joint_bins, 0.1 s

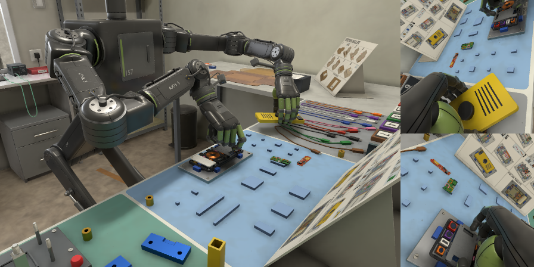R joints 67 26 -76 116 35 -104 88, 460 -62 35, 0 0 -100, 98 -20 0, 31, tips 15 15 108, 16 79 108, 7 43 74, -10 40 66, -22 39 59. L joints 80 56 -83 90 103 -57 -30, 526 229 53, -2 -2 -100, -53 85 0, 67, tips 14 -8 125, 20 -90 125, 4 -91 125, -13 -91 122, -27 -85 109. Torso joints 328. Base. Camera 765 -709 388, -47 79 -40, 86 51 1

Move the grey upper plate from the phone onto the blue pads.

127 128 127 128 126 129 128 83 128 128 128 128 128 128 128 128 128 128 128 128 128 128 128 128 128 128 128 128 128 128 140 128 128 128 128 128 128 128 128 128 128 128 128 128 128 128 128 128 128 128
